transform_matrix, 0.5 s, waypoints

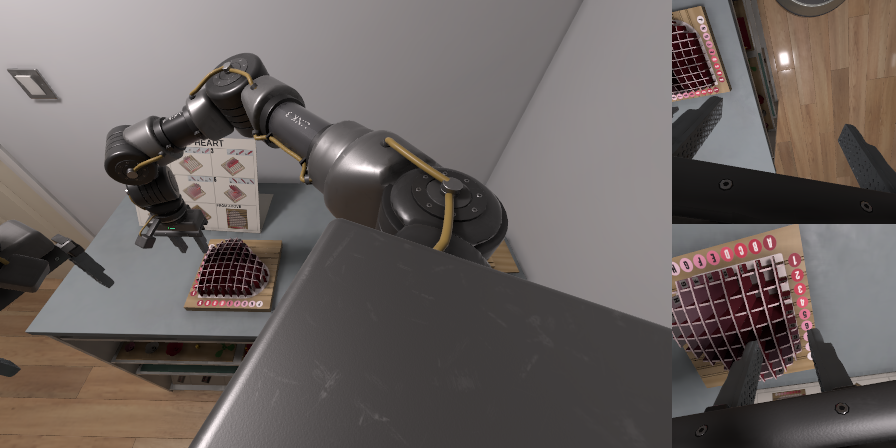R 589 -307 152, 0 0 -100, 92 40 0, 44. L 454 -56 394, 0 0 -100, 0 100 0, 110. Base. Head -66 49. Camera 83 -72 732, 27 -60 -75, -91 -41 0
right matrix: -0.398 0.917 -0.001 0.589 0.917 0.398 -0.002 -0.307 -0.001 -0.002 -1.000 0.152; gripper: 0.044
left matrix: -1.000 0.000 -0.002 0.454 0.000 1.000 0.001 -0.056 0.002 0.001 -1.000 0.394; gripper: 0.110
base: 0.000 0.000 0.000
head: -1.144 0.855

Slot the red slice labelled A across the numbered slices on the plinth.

right matrix: -0.398 0.917 0.000 0.513 0.917 0.398 0.000 -0.297 0.000 0.000 -1.000 0.214; gripper: 0.080
left matrix: -1.000 0.000 -0.001 0.454 0.000 1.000 0.001 -0.056 0.001 0.001 -1.000 0.394
